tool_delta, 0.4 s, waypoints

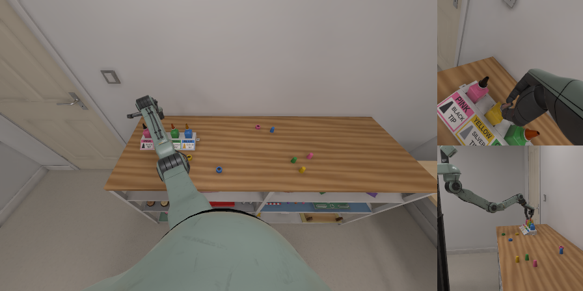R -381 624 685, 0 100 0, -26 0 97, 6, tips 20 38 149, 21 71 150, 8 54 76, -13 52 67. Base. Head 5 50. Camera 758, 0 77 64, 100 0 0

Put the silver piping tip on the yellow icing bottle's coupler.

R499500494500500500517t500487500i498514500m500499508r500499506 B500500500 E501500
